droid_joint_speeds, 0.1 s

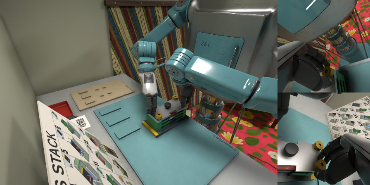R joints 50 26 -57 108 47 -71 8, 453 -25 98, 0 0 -100, 57 82 0, 21, tips 13 29 124, 24 65 125, 6 65 125. L joints 63 19 -72 100 96 -94 -80, 314 28 99, 0 0 -100, 92 39 0, 21, tips 16 -29 124, 24 -66 125, 6 -65 124. Torso joints 321. Base. Camera 752 323 443, -49 -70 -52, -82 57 0

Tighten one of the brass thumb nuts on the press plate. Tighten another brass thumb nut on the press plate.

[0.45, -0.15, -0.10, -0.94, 1.71, -0.18, -2.69, 0.77, 0.000, 0.000, 0.000, 0.000, 0.000, 0.000, 0.000, 0.000, 0.000, -0.37, 0.56, 0.26, 0.79, -0.70, 0.96, 1.96, 0.76, 0.000, 0.000, 0.000, -0.005, -0.010, 0.000, 0.000, 0.000, 0.000, 0.000, 0.000, 0.000, 0.00]
